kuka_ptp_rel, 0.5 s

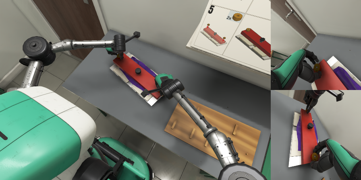R joints 132 51 -124 115 86 -39 24, 533 -108 68, 0 -2 -100, 75 66 -1, 33, tips 15 23 124, 23 71 125, 6 71 125, -10 40 66, -21 40 59. L joints 114 32 -105 87 66 -99 119, 617 198 69, 1 0 -100, -42 -91 0, 32, tips 15 -23 124, 24 -71 125, 6 -71 126, -10 -41 65, -21 -39 59. Torso joints 149. Base. Camera 205 -245 783, 33 31 -89, 52 -85 -10

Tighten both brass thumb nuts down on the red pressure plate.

R: PTP_REL {A1 -21.15, A2 -2.22, A3 23.47, A4 -18.30, A5 31.02, A6 -20.27, A7 -68.44}
R: GRIP(32.3)
R: SET_little({little_x -0.3, little_y -1.0, little_z -0.1})
L: PTP_REL {A1 0.85, A2 -15.64, A3 -8.52, A4 -28.67, A5 23.55, A6 -10.38, A7 26.24}
L: GRIP(32.5)
